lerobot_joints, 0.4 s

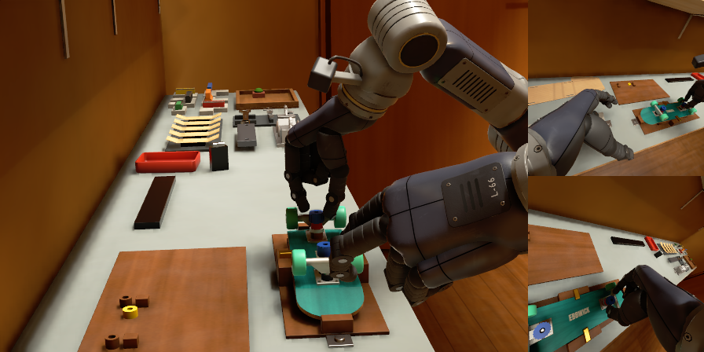R joints 24 34 -56 102 -7 -108 68, 497 -163 65, 1 1 -100, 77 -64 0, 13, tips 15 27 124, 15 67 126, 6 43 74, -10 40 66, -22 40 60. L joints -97 4 122 126 43 -90 11, 407 152 121, 10 -70 -70, -99 -14 0, 91, tips 15 6 124, 24 -100 125, 6 -101 125, -10 -40 66, -21 -39 59. Torso joints 559. Base. Camera 459 705 331, 11 -96 -26, -99 -11 -3
{"right_j1.pos": 23.5, "right_j2.pos": 33.6, "right_j3.pos": -56.0, "right_j4.pos": 101.6, "right_j5.pos": -7.5, "right_j6.pos": -107.5, "right_j7.pos": 67.8, "right_grip.pos": 14, "right_thumb_x.pos": 14.7, "right_thumb_y.pos": 26.8, "right_thumb_z.pos": 124.1, "right_index_x.pos": 15.3, "right_index_y.pos": 66.9, "right_index_z.pos": 125.5, "right_middle_x.pos": 6.1, "right_middle_y.pos": 43.4, "right_middle_z.pos": 74.2, "right_ring_x.pos": -9.9, "right_ring_y.pos": 40.4, "right_ring_z.pos": 66.1, "right_little_x.pos": -21.8, "right_little_y.pos": 39.5, "right_little_z.pos": 59.5, "left_j1.pos": -96.7, "left_j2.pos": 4.3, "left_j3.pos": 122.0, "left_j4.pos": 125.7, "left_j5.pos": 43.2, "left_j6.pos": -89.8, "left_j7.pos": 11.1, "left_grip.pos": 95, "left_thumb_x.pos": 15.2, "left_thumb_y.pos": 6.2, "left_thumb_z.pos": 124.0, "left_index_x.pos": 24.1, "left_index_y.pos": -99.5, "left_index_z.pos": 125.3, "left_middle_x.pos": 5.9, "left_middle_y.pos": -100.5, "left_middle_z.pos": 125.3, "left_ring_x.pos": -9.9, "left_ring_y.pos": -40.3, "left_ring_z.pos": 66.1, "left_little_x.pos": -21.1, "left_little_y.pos": -39.3, "left_little_z.pos": 59.4, "t1.pos": 558.8, "forward.pos": 0.0, "left.pos": 0.0, "turn_left.pos": 0.0}

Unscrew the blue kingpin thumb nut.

{"right_j1.pos": 6.1, "right_j2.pos": 32.3, "right_j3.pos": -37.7, "right_j4.pos": 94.6, "right_j5.pos": -19.8, "right_j6.pos": -115.2, "right_j7.pos": 75.1, "right_grip.pos": 15, "right_thumb_x.pos": 15.4, "right_thumb_y.pos": 26.2, "right_thumb_z.pos": 124.4, "right_index_x.pos": 14.6, "right_index_y.pos": 66.9, "right_index_z.pos": 125.2, "right_middle_x.pos": 6.0, "right_middle_y.pos": 43.6, "right_middle_z.pos": 74.4, "right_ring_x.pos": -9.9, "right_ring_y.pos": 40.8, "right_ring_z.pos": 65.9, "right_little_x.pos": -21.6, "right_little_y.pos": 39.5, "right_little_z.pos": 59.6, "left_j1.pos": -96.7, "left_j2.pos": 4.3, "left_j3.pos": 122.0, "left_j4.pos": 125.8, "left_j5.pos": 43.3, "left_j6.pos": -89.9, "left_j7.pos": 11.1, "left_grip.pos": 95, "left_thumb_x.pos": 15.0, "left_thumb_y.pos": 7.3, "left_thumb_z.pos": 124.0, "left_index_x.pos": 24.2, "left_index_y.pos": -99.6, "left_index_z.pos": 125.3, "left_middle_x.pos": 5.9, "left_middle_y.pos": -100.3, "left_middle_z.pos": 125.3, "left_ring_x.pos": -9.9, "left_ring_y.pos": -40.3, "left_ring_z.pos": 66.5, "left_little_x.pos": -21.2, "left_little_y.pos": -39.0, "left_little_z.pos": 59.8, "t1.pos": 558.5, "forward.pos": 0.0, "left.pos": 0.0, "turn_left.pos": 0.0}
